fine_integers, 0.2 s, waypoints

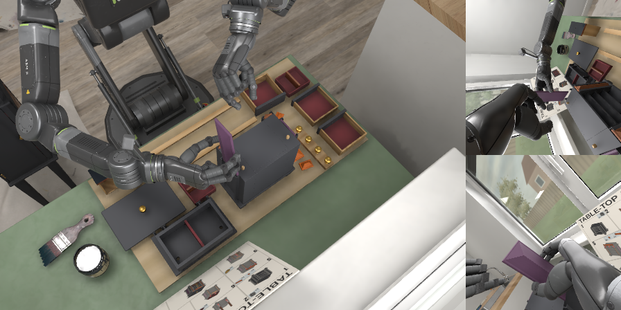R 643 -97 1078, 0 100 -2, 99 0 15, 51, tips 15 13 124, 23 79 125, 6 79 125, -10 42 57, -21 39 53. L 588 -6 1127, 71 0 -71, -1 100 0, 14, tips 15 -26 124, 16 -67 125, 6 -44 74, -10 -40 66, -22 -39 60. Base. Camera 967 -325 1887, -34 26 -90, 59 81 1
64318,-9651,107759,-11483,-13396,-13124,5116,1488,1328,12421,2339,7945,12490,619,7944,12530,-1033,4168,5730,-2074,3853,5307,58780,-634,112716,-65,23590,17,1415,1530,-2606,12417,1559,-6672,12532,603,-4371,7442,-986,-4030,6618,-2161,-3912,5988,0,0,0

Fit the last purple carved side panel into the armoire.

64299,-9545,106807,-11480,-13383,-13122,3673,1621,2779,12236,2281,7279,12428,604,7143,12348,-1057,4189,5675,-1997,3843,5348,58769,-617,112689,-69,23591,10,1428,1520,-2629,12414,1535,-6654,12535,597,-4367,7455,-991,-4047,6653,-2103,-3912,6028,-18,-13,-2
